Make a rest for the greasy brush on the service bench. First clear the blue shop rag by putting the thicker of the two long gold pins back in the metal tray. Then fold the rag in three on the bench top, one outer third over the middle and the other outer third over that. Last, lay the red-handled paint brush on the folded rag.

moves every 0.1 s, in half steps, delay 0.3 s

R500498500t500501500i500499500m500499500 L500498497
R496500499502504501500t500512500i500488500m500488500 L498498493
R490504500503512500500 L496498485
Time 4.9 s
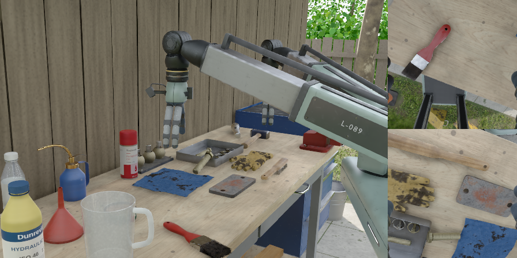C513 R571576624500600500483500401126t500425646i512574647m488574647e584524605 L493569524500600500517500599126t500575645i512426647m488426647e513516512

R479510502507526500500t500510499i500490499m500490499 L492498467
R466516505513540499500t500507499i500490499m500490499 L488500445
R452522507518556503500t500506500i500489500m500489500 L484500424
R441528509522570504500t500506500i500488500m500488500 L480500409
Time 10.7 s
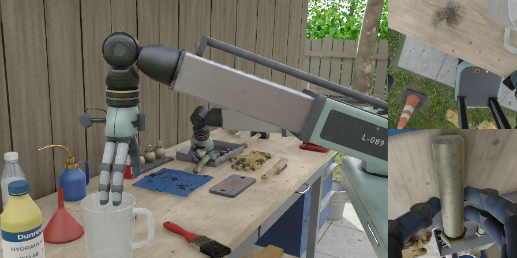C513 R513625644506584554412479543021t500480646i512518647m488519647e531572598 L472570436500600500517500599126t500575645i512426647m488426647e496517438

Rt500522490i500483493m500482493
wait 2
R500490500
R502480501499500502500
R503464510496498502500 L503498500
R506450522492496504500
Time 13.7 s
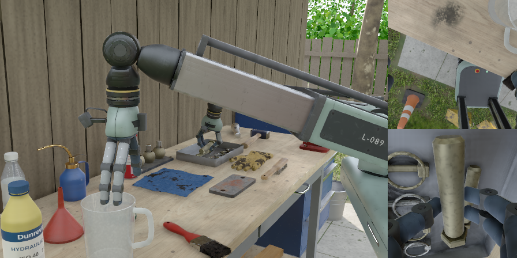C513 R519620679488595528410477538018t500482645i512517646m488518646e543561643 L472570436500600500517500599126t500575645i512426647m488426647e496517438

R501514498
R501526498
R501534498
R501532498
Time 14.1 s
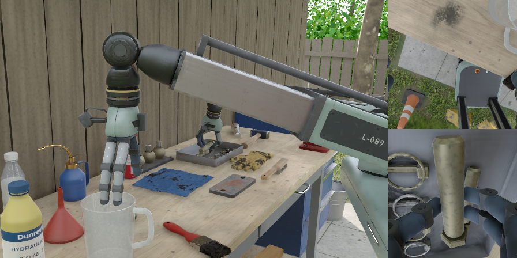C513 R519620679488595528410477538018t500482645i512517646m488518646e543561643 L472570436500600500517500599126t500575645i512426647m488426647e496517438

R502528497
R501518498
R501510498
hold
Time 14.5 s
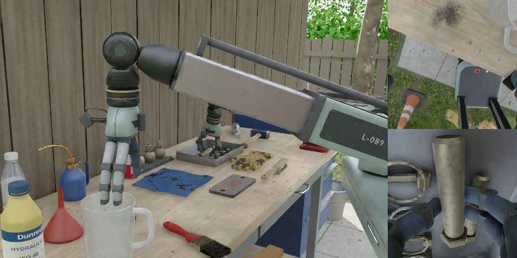C513 R519627679488595528410477538018t500482645i512517646m488518646e543566643 L472570436500600500517500599126t500575645i512426647m488426647e496517438

hold
hold
hold
R501496498
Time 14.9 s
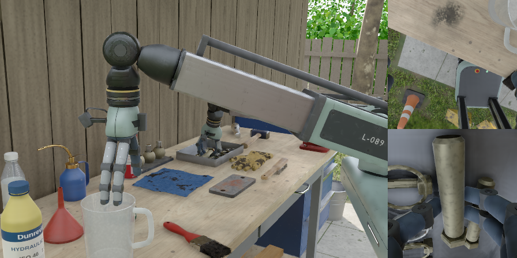C513 R519629679488595528410477538018t500482645i512517646m488518646e543569643 L472570436500600500517500599126t500575645i512426647m488426647e496517438

hold
hold
hold
hold
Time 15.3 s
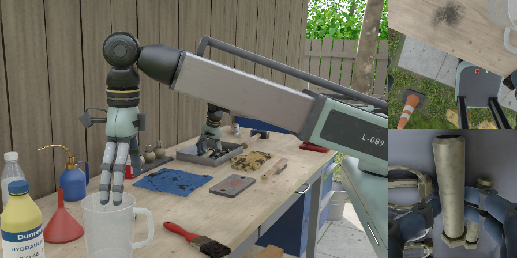C513 R519629679488595528410477538018t500482645i512517646m488518646e543569643 L472570436500600500517500599126t500575645i512426647m488426647e496517438

hold
hold
hold
hold
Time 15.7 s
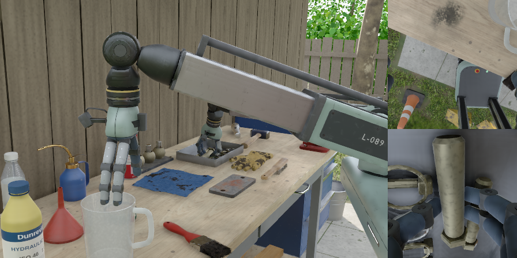C513 R519629679488595528410477538018t500482645i512517646m488518646e543569643 L472570436500600500517500599126t500575645i512426647m488426647e496517438

Rt500512496i500490497m500490497
Rt500501500i500499500m500499500
Rt500498500i500502500m500502500
R501498498t500496500i500504500m500504500
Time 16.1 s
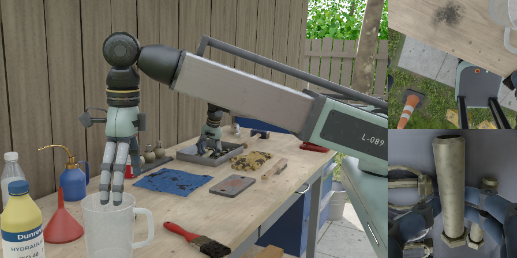C513 R519629679488595528410477538018t500482645i512517646m488518646e543569643 L472570436500600500517500599126t500575645i512426647m488426647e496517438

Rt500496499i500503499m500504499
Rt500497500
Rt500497500m500501500
hold
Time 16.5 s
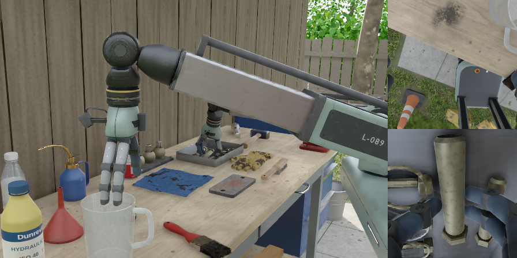C513 R519628679488595528410477538025t500480645i512521647m488522647e543569643 L472570436500600500517500599126t500575645i512426647m488426647e496517438

R500496500
R500490500t500498501
R498478499t500498501
R498460496i500501500
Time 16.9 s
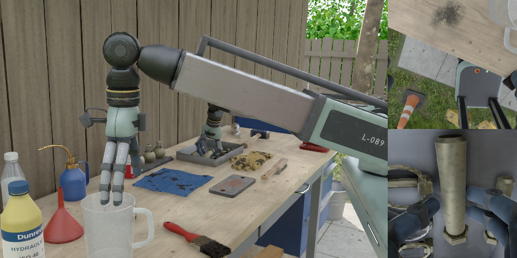C513 R519628679488595528410477538028t500478645i512522646m488523647e543569643 L472570436500600500517500599126t500575645i512426647m488426647e496517438

R492446484500498500500
R485438467500496500500
R474444444500490497500t500502499i500499500m500499499
R462456420499480492500t500509497i500494498m500493498
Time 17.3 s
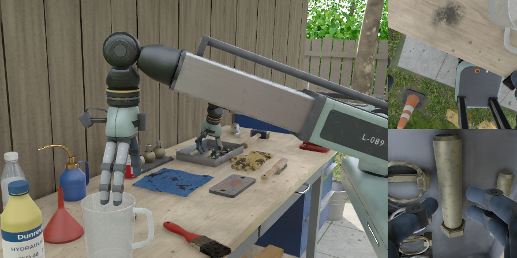C513 R519625679488595528410477538030t500475646i512523646m488523647e543566643 L472570436500600500517500599126t500575645i512426647m488426647e496517438

R453472399497466488500t500502500i500499500m500499500
R445486386496450482500t500508498i500494499m500494499
R442494379494438481500t500499501i500499501m500500501
R439500376494432478500t500504499i500497500m500497500
